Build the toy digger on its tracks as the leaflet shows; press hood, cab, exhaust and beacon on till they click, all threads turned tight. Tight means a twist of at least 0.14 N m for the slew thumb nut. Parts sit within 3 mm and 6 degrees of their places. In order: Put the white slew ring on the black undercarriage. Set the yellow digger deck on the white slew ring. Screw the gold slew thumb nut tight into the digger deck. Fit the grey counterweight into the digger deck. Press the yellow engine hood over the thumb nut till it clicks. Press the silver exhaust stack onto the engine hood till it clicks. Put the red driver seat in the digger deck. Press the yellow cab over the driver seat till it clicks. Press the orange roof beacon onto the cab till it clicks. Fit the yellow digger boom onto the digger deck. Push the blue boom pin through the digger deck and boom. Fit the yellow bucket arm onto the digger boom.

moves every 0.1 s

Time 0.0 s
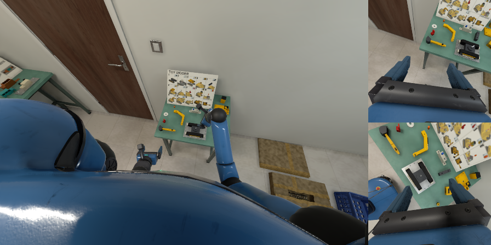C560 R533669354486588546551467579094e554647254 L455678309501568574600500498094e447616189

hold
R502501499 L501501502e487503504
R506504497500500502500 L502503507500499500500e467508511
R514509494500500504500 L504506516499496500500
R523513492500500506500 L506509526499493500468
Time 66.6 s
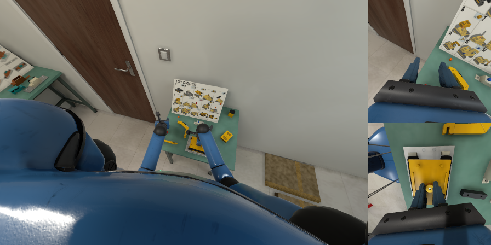C560 R530716329501600501521499598020e551647252 L464699372494565576600500508050e452650249

R500500500500542500500
R500500500500533500500
R500500499500524500500
R500500499500515500500
hold
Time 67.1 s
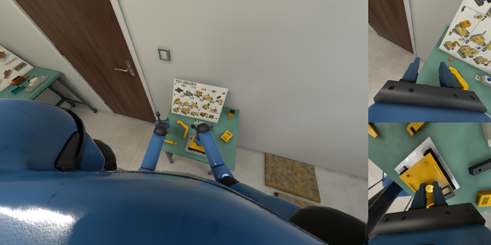C560 R530716329501600500568499573020e551647253 L464699372494565576600500508050e452650249

hold
R500500499500501500510
R500500499500501500505
hold
hold
hold
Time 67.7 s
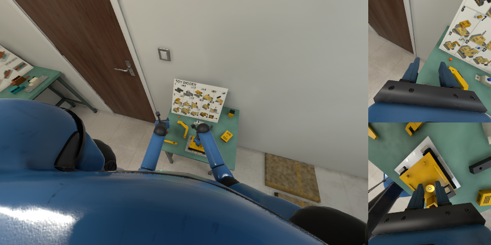C560 R530716329501600500570499572025e551647253 L464699372494565576600500508050e452650249

R500499500
hold
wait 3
R500495500 L505500499
R500488500 L513500498499501500500
R502480500501500501500 L524501496499503500500
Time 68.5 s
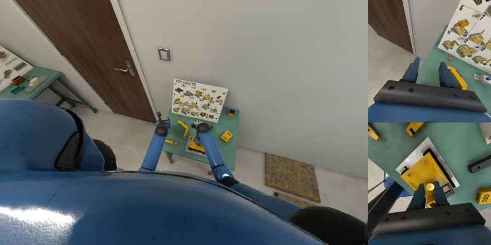C560 R530713329501600500570499572025e551647252 L467699371495565576600500507050e451650250

R506475500502501502500 L534503493498505500493
R520478500504502504500 L546504491497508500500
R536484501507503508500 L555504490497509500500
R547491501511503511500 L559504489496510500500
R551496501513504512500 L560504489495512500500
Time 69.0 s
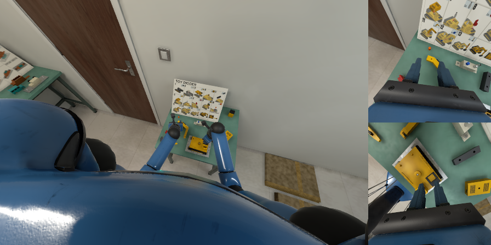C560 R545703329489599512573500569025e557649243 L493701366505569572600500493043e451650255

R551497502515504513500 L560504489495513500500
R551496503516505513500 L560504489495513500500
R551496502516505513500 L559504489495512501500
R551495503516505513500 L559505489495512501500
R551495502516504512500 L559505489495512501500
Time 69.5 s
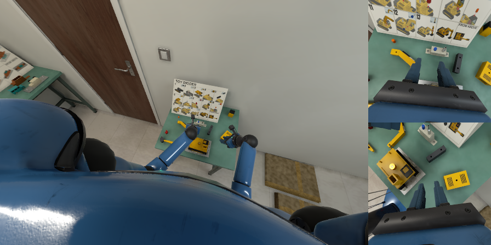C560 R573701331467585542578500562025e559650234 L526704360519575563596501470043e459650266

R550496502515504510500 L557504489496511501500
R545496501512504508500 L552505490497509501500
R539496501509503507500 L544508493497507500500
R530497500507502505500 L531513498498504500500
R523498500505501503500 L519517502499502500500
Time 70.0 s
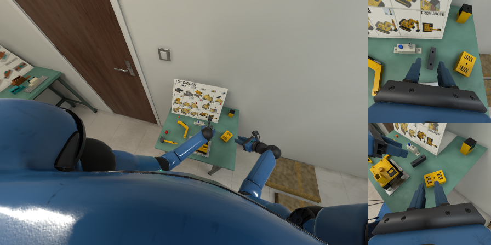C560 R596699331458567561582500557025e565650239 L551708356526579555590500457043e473647276

R516498500503501502500 L509515504
R509499500 L504511503
R503499500 L501507502
R501500500500500500500 L500503501
R500500500
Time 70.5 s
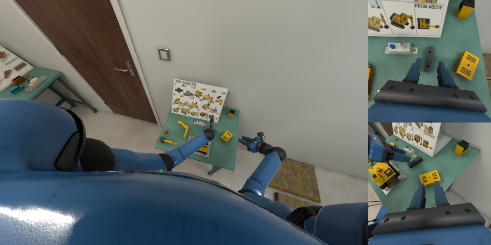C560 R601699331457565563583500556025e568649241 L554714358527579555590500456043e478645278

L500500500
hold
hold
L500503502
L501508504
L503514507
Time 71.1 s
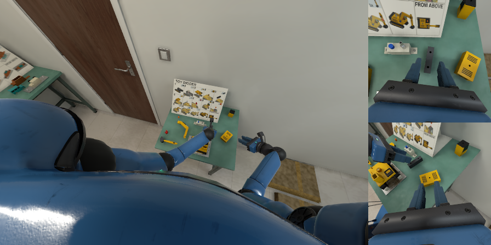C560 R601699331457565563583500556025e568649241 L555716359527579555590500456043e479645280

L505519510
L505520510
L504518509
L504515507
L503511505
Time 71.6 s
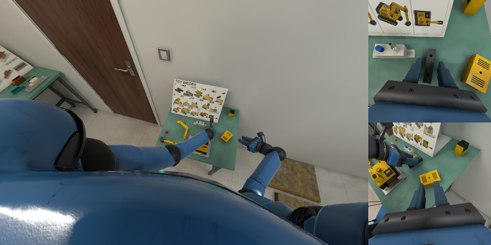C560 R601699331457565563583500556025e568649240 L557726364527579555590500456043e488639288

L501507503
L500504501
L500502501
hold
hold
